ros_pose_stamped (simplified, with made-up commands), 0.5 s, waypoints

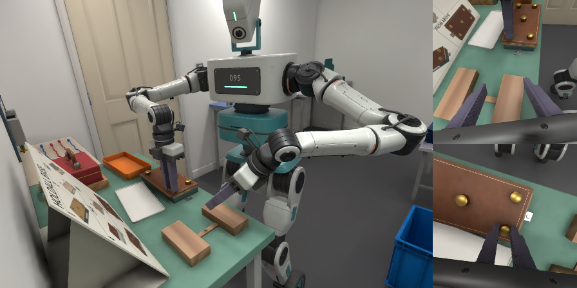R 436 -87 866, 0 0 -100, 1 100 0, 23. L 433 126 902, 12 -70 -71, -99 -17 0, 76. Base. Camera 874 517 1281, -71 -62 -34, -63 77 -7
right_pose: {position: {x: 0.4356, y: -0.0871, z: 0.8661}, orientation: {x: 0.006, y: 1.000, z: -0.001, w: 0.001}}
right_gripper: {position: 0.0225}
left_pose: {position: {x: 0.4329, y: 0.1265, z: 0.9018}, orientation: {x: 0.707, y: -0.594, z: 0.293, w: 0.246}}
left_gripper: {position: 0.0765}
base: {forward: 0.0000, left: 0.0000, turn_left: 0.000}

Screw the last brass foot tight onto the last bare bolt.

right_pose: {position: {x: 0.4361, y: -0.0865, z: 0.8660}, orientation: {x: 0.569, y: 0.823, z: 0.000, w: 0.000}}
right_gripper: {position: 0.0127}
left_pose: {position: {x: 0.4331, y: 0.1264, z: 0.9019}, orientation: {x: 0.707, y: -0.595, z: 0.293, w: 0.246}}
base: {forward: -0.0001, left: 0.0000, turn_left: 0.000}
